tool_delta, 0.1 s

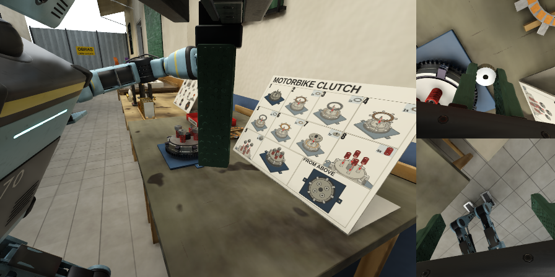R -4 54 60, 0 100 0, -14 0 -99, 110. L 28 204 732, -1 100 0, 97 1 -25, 22. Base. Camera 307, 0 36 93, 100 -1 0

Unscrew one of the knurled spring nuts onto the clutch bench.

R500500500 L502502535499500517488 B500500500
